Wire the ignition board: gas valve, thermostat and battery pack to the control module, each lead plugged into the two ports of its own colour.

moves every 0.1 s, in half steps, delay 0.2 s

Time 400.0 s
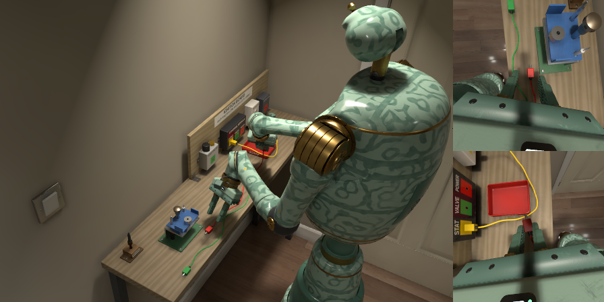C536 R547759616518587547593500464017e609709577 L496766520462586466433500575040e547719472

L500502506
hold
hold
hold
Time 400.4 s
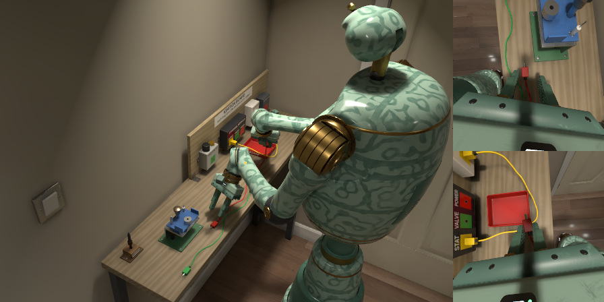C536 R550759621519587546593500463017e611709579 L496768527463586466433500574040e545716478

L501508496500494500497
L500518492500486500493
L498528490500482500500
L498534490501480499500
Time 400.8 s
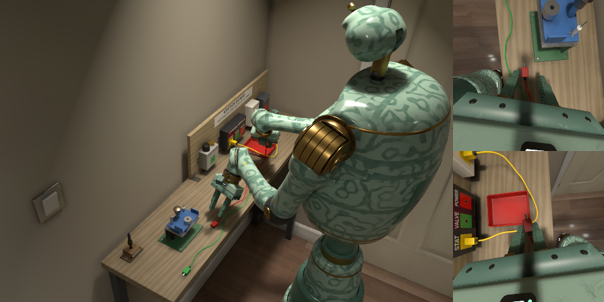C536 R550759621519587546593500463017e611709579 L496769526463586466432500573038e545716478

L498534493501486499500
L500530497
L501520499
L500510500
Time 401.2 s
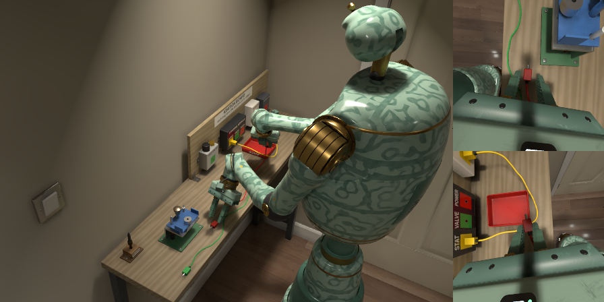C536 R550759621519587546593500463017e611709579 L496776525468587462423500564033e544715481

L500504500500500500500
hold
hold
L500500500500500500467
